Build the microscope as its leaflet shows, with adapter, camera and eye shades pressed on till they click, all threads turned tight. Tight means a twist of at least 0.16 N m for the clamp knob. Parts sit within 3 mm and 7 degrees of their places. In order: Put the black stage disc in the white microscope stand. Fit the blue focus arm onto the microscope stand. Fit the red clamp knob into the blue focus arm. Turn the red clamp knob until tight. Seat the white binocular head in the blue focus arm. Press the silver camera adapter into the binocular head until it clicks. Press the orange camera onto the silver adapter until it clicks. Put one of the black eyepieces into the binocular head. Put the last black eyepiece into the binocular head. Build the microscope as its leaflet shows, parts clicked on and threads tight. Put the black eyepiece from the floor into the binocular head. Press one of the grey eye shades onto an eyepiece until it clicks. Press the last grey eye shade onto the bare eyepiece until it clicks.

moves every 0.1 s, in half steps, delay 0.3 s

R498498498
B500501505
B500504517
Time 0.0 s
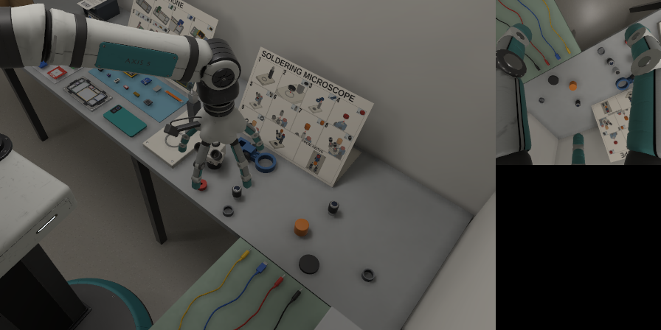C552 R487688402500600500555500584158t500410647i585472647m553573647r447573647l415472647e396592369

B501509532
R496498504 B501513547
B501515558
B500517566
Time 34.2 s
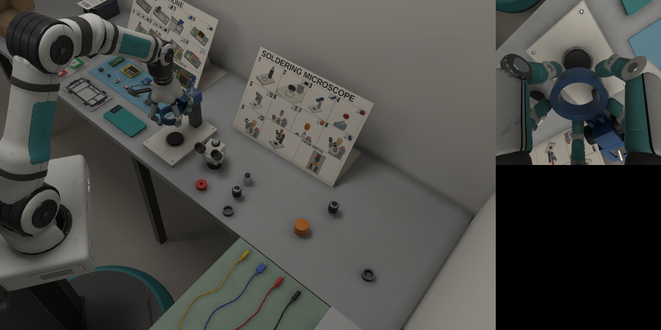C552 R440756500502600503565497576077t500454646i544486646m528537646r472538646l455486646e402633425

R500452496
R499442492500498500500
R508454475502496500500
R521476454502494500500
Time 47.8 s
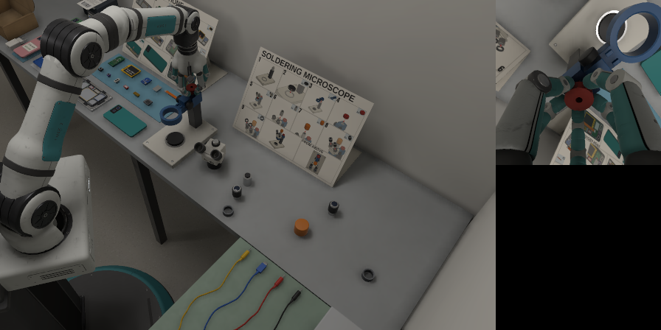C552 R457744520500600500431500573030t500478647i523491647m514519647r486518647l478493646e410644436

R498496500500604500500
R498496500500604500500
R498496500502604500500
R498496500502604500500
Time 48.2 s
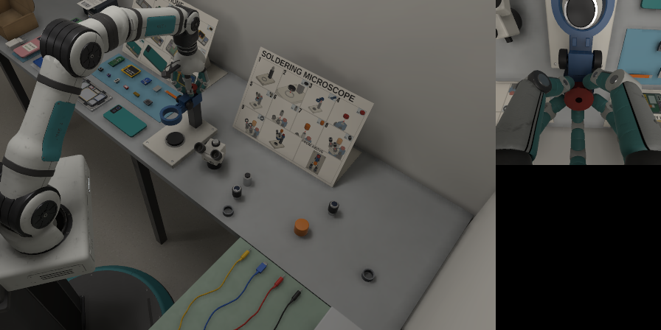C552 R457744520500600500514500599030t500478647i523492647m514519647r486518647l478493646e410644436

R498496500502604500500
R498496502502604500500
R498496502500604500500
R498496500500604500500
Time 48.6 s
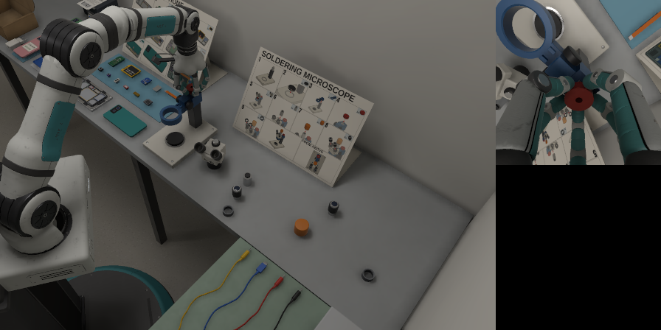C552 R456744519500600500580500560030t500478647i523492647m514519647r486518647l478493646e410644436

R498496500502604500500
R500496500502604500500i485506492m490486491r512486491l516503492
R500496500502604500500
R500498500502604500500
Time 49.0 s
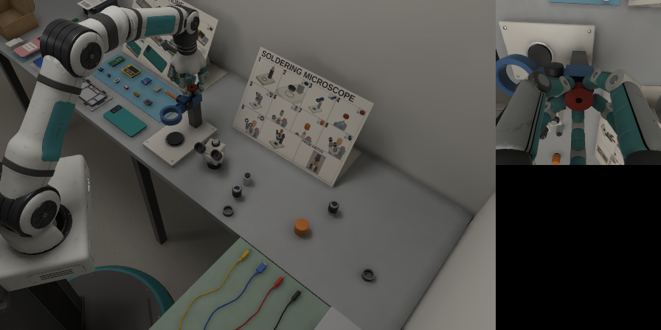C552 R456744520500600499599500486030t500478647i523492647m514519647r486518647l478493646e410644437

R500496500502604500500
R500496500500606500500
R500498500500606500500
R500496498502604500500
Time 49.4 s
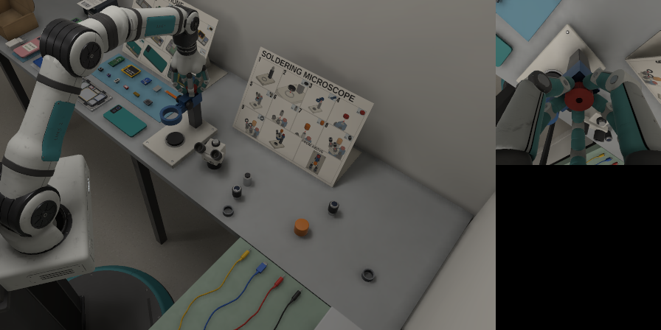C552 R456745520500600500560500420030t500478647i523492647m514519647r486518647l478493646e410644436

R500496498502576500500
R500496498500534500500
Rt500511495i487506494m492487493r511488492l513503494
Rt500510495i489505495m493489494r510490493l511502495
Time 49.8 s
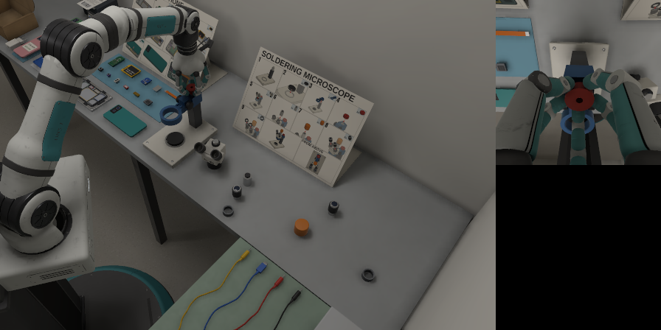C552 R456745520500600500495500400030t500478647i523492647m514519647r486519647l478493646e410644436

Rt500509496i490505495m494489495r509491494l510502495
Rt500504498i495502498m497495498r505495498l505501498
R498498498500496500500t500500499i499500500m499500500r500499500l501500500
R498498498500494500500t500499500i500499500m500500499r499500500l499500500
R500498498502494500500i500500499
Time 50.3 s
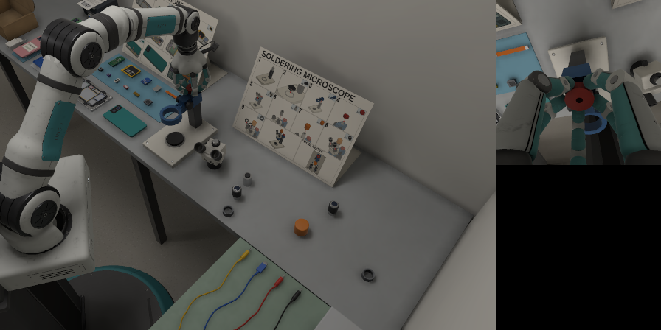C552 R456745520500600500471500404030t500478647i523492647m514519647r486519647l478493646e410644437

R500498498502470500500t500499500i501500499m501500499r500501499l499500499
R498498496500428500500t500499500m501501500
R498498496500402498500t500495500i505498500m503504500r498505499l495498500
R500498498500396498500t500494499i504499500m504504500r499505499
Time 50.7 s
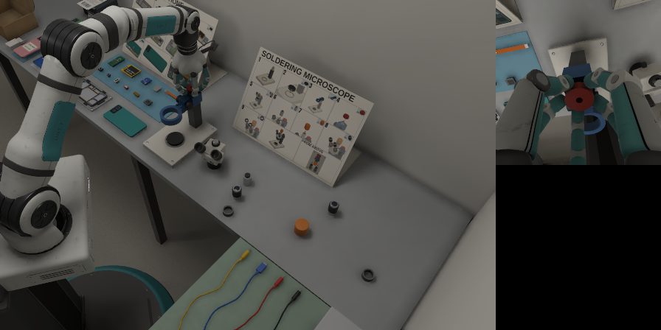C552 R456744520500600500474500403034t500476647i524491647m515521647r485520648l477493647e410644437

R498498498500396500500t500496499m502502499l497499500
R498498498500396500500i500501500m500500499r500501500
R498496496500396500500m499499500r500499500
R498496496500396500500t500501500i499500500
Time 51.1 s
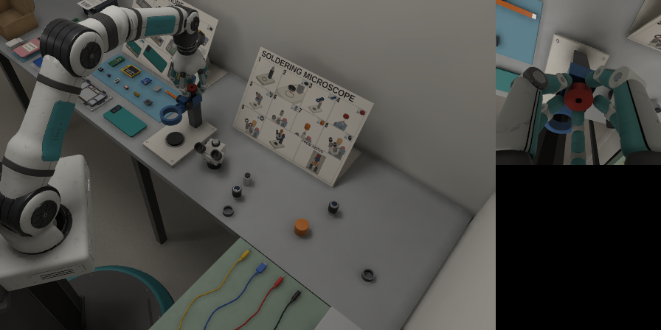C552 R456744520500600500537500407042t500472647i528491646m517524647r483523647l473492646e410644436

R500498498500396500500
R500498498500396500500
R498498496500396500500
R498498496500396500500
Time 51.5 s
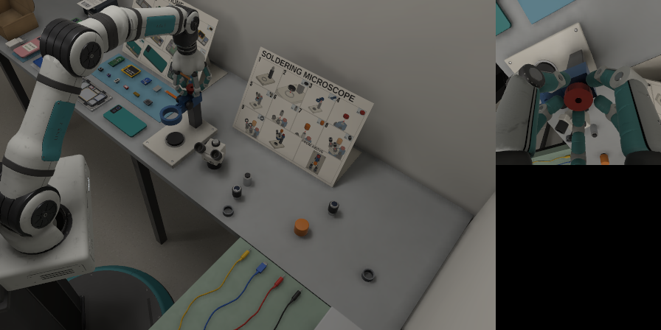C552 R456744520500600500592500461043t500471646i528491646m518524647r483524647l473492646e410644436

R500498498500394500500
R500498498500394500500
R498498498500396500500
R498496498500396500500
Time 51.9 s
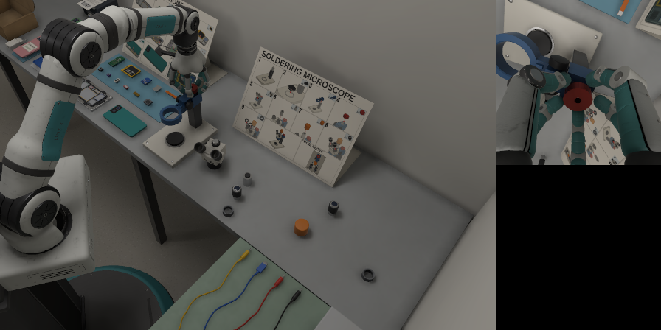C552 R456744520500600500596500529042t500471646i528491646m517524647r483524647l473492646e410644436

R498496498500396500500
R498498496500396500500
R500498496500396500500
R500498498502396500500
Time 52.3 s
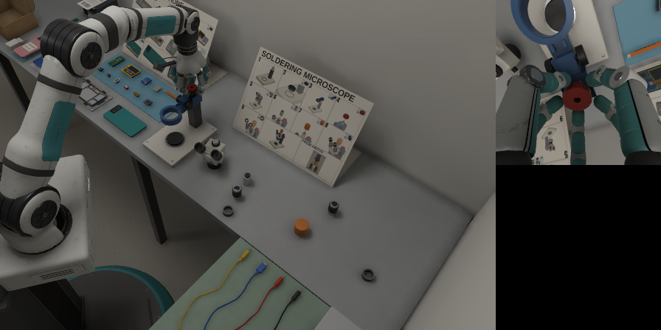C552 R456744520500600500537500593042t500471646i528491646m517524647r483524647l473492646e410644437

R498498498502396500500
R498496498500396498500
R498496498500396498500
R498498498500396500500
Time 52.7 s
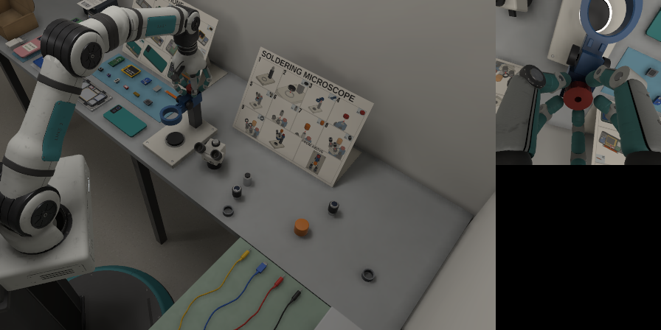C552 R456745520500600500461500592042t500471646i528491646m517524647r483524647l473492646e410644437

R500498496500396500500
R500498496500394500500
R498498498500394500500
R498498498502396500500
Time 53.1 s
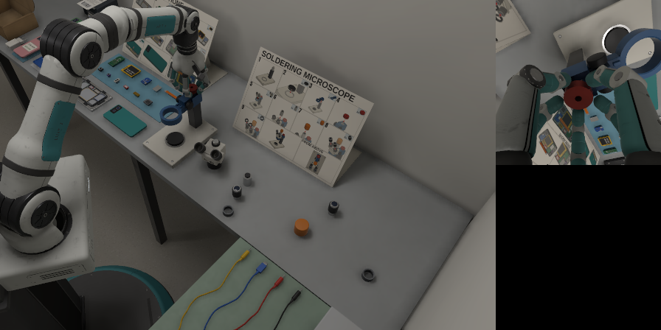C552 R456744520500600500407500537042t500471646i528491646m517524647r483524647l473492646e410644437

R498496498502396500500
R500496496500410498500
R500498498500448498500
R498498498
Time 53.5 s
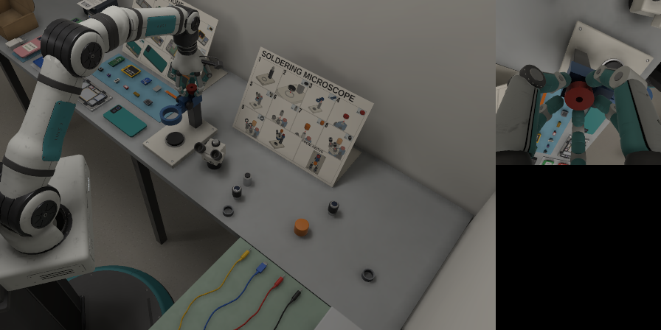C552 R456745520500600500409500459042t500471646i528491646m517524647r483523647l473492646e410644437

hold
hold
Rt500502500i498501500m498498500r502498500l502500500
R500498496500504500500t500505500i496502500m497496500r503496500l504501500
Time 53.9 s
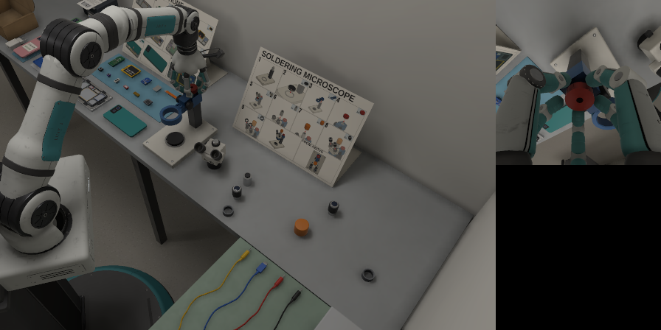C552 R456745520500600500434500425042t500471646i528491646m517524647r483523647l473492646e410644437

Ri496502500m497496500r503496500
R498498498500510500500t500505500i495502500m497495500r503496500l504501500
R498498498500546500500t500499500i495501500m499499500r501500500l504501500
R498498498500584500500t500499500i499500500l504501501
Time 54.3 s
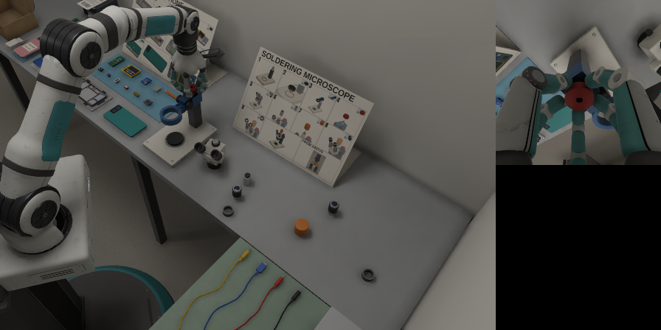C552 R456744520500600500433500426038t500473646i526491647m516522647r484522647l474492646e410644436

R498498498500602500500i500500499m499500499l504501500
R498498498502606500500t500506498i494503497m495494497r504493497l505501497
R498498498502606500500t500510496i487505494m491489494r507489494l510503494
R498498496500604502500t500513494i482507491m489485491r509486492l514504491
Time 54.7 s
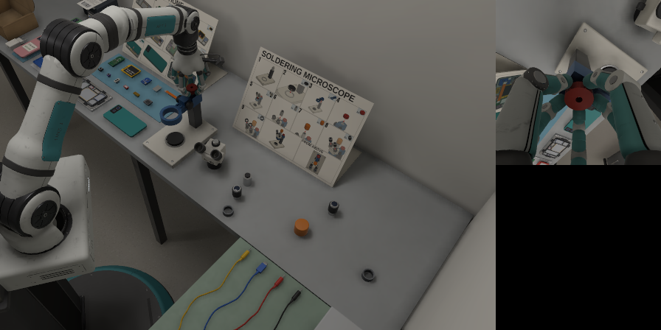C552 R456744520500600500412500452035t500474647i523492647m515520648r486521647l478493647e410644437

R498498498500604502500i484507492
R498498498500606500500t500511495i485508492m490487492
R498496498500606500500l514504493
R498496498500604500500
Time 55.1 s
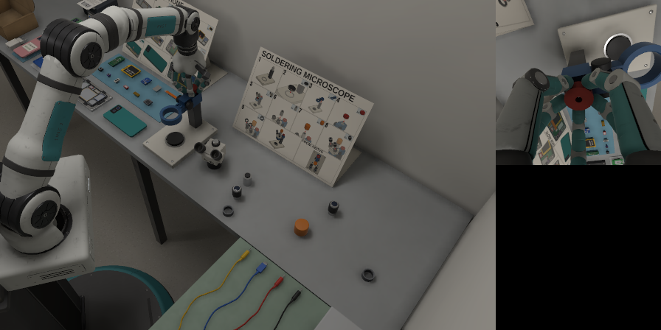C552 R456745520500600500408500539031t500476646i522491646m514518647r486519646l479494646e410644436

R498496498500604500500
R498496498500604500500
R498496498502604500500
R496496498502606500500
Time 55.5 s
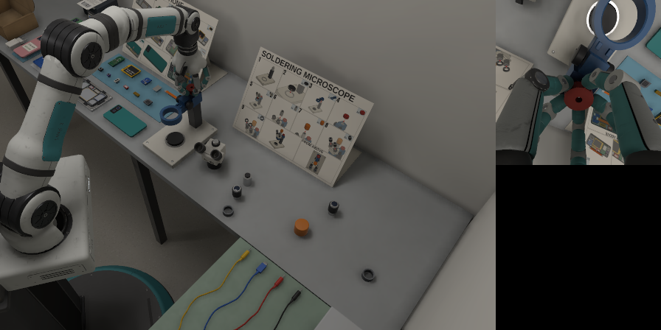C552 R457745520500600500463500593031t500476646i522491646m514519646r486519646l479493646e410644437

R496496500500606500500
R498498500500604500500
R498496500502604500500
R498496500502606500500
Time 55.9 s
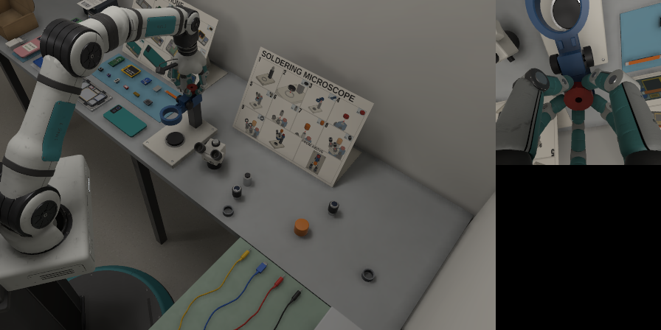C552 R457745520500600500540500591031t500476646i522491646m513519646r486519646l479493646e410644436

R498498500500606500500m492487492r511488492l514504493
R498496500500604500500
R498496500502604500500
R498498500502606500500
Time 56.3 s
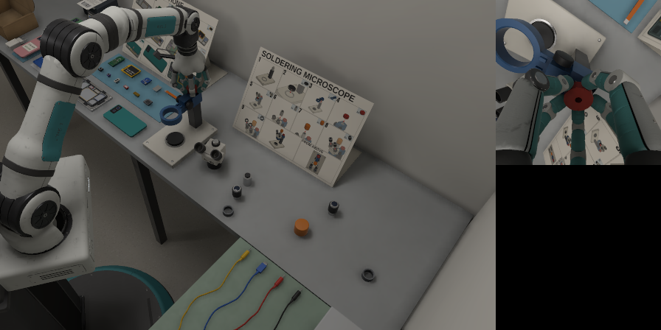C552 R457745520500600500594500535031t500476646i521491646m513519646r486519646l479493646e410644436

R498496500502606500500
R498496500500604500500
R498498500500604500500
R500498500502604500500
